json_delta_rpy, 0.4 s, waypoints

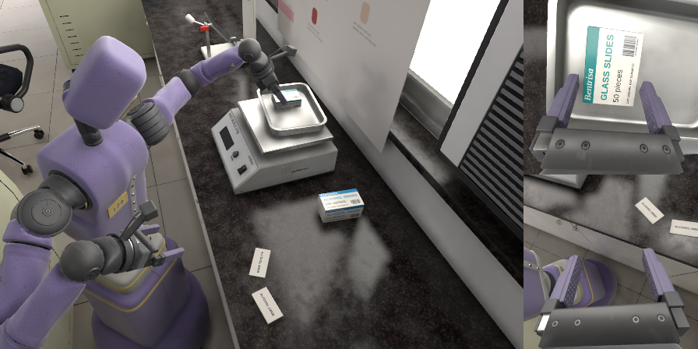R 305 -81 198, 19 78 -59, 96 -28 -7, 68. L 279 532 177, 40 33 -85, 63 -77 0, 68. Camera 664 -377 819, -31 63 -71, 90 44 0

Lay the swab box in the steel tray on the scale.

{"right": {"position": {"x": 0.0, "y": -0.2, "z": 0.0}, "rotation": {"roll": 0.1, "pitch": 0.0, "yaw": 0.0}}, "left": {"position": {"x": 32.0, "y": -40.3, "z": 31.2}, "rotation": {"roll": -0.5, "pitch": 0.9, "yaw": 0.0}}}
